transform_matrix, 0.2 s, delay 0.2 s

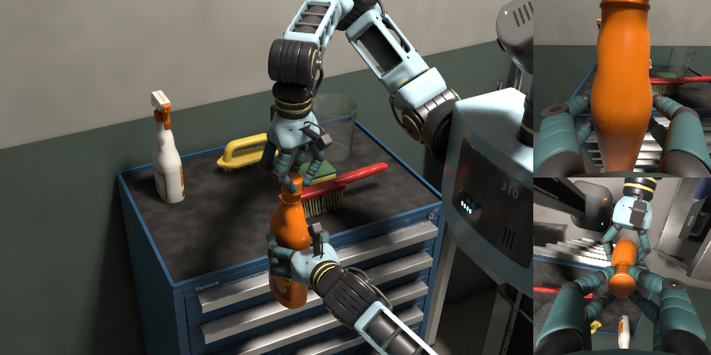R 384 -207 294, 0 0 -100, 98 21 0, 14, tips 19 -15 130, 19 15 130, -19 15 130, -19 -15 130. L 387 -208 149, 0 -98 -21, -100 0 0, 52, tips 18 33 131, 19 -35 131, -19 -36 131, -19 32 131. Camera 814 655 962, -33 -75 -57, -91 41 -1
right matrix: -0.215 0.977 -0.001 0.384 0.977 0.215 0.000 -0.207 0.000 -0.001 -1.000 0.294; gripper: 0.014; thumb: 0.019 -0.015 0.130; index: 0.019 0.015 0.130; middle: -0.019 0.015 0.130; ring: -0.019 -0.015 0.130
left matrix: -0.004 -1.000 0.001 0.387 -0.211 0.000 -0.978 -0.208 0.978 -0.004 -0.211 0.149; gripper: 0.052; thumb: 0.018 0.033 0.131; index: 0.019 -0.035 0.131; middle: -0.019 -0.036 0.131; ring: -0.019 0.032 0.131

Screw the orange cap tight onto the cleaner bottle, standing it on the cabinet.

right matrix: -0.214 0.977 -0.002 0.388 0.977 0.214 0.000 -0.209 0.000 -0.002 -1.000 0.293; gripper: 0.000; thumb: 0.018 0.002 0.123; index: 0.021 -0.012 0.115; middle: -0.017 -0.013 0.114; ring: -0.017 0.013 0.113
left matrix: 0.000 -1.000 0.001 0.387 -0.211 -0.001 -0.978 -0.207 0.978 0.000 -0.211 0.151; gripper: 0.037; thumb: 0.019 0.009 0.124; index: 0.019 0.005 0.116; middle: -0.019 0.002 0.118; ring: -0.019 -0.005 0.116
